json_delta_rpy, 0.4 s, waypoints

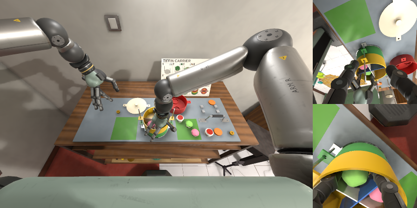R 408 -24 122, 5 2 -100, -70 71 -2, 45, tips 0 -49 146, 23 93 137, 0 15 156, -23 93 137. L 509 237 282, -10 -36 -93, 90 -42 6, 45, tips 0 44 145, 23 -92 137, 0 -18 157, -23 -92 137. Base. Head 0 52. Camera 131 2 694, 61 0 -79, 0 -100 0

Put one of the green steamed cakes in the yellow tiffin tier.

{"right": {"position": {"x": -0.5, "y": 0.5, "z": 5.3}, "grip": 0.37, "thumb": {"thumb_x": 0.0, "thumb_y": -0.5, "thumb_z": 0.4}, "index": {"index_x": 0.0, "index_y": 0.3, "index_z": -0.2}, "middle": {"middle_x": 0.0, "middle_y": 1.7, "middle_z": 0.2}}, "left": {"thumb": {"thumb_x": 0.0, "thumb_y": 0.3, "thumb_z": 0.2}, "index": {"index_x": 0.0, "index_y": 0.2, "index_z": 0.0}, "middle": {"middle_x": 0.0, "middle_y": -0.4, "middle_z": 0.2}, "ring": {"ring_x": 0.0, "ring_y": 0.4, "ring_z": 0.7}}, "head": {"pan": 0.1, "tilt": 0.0}}
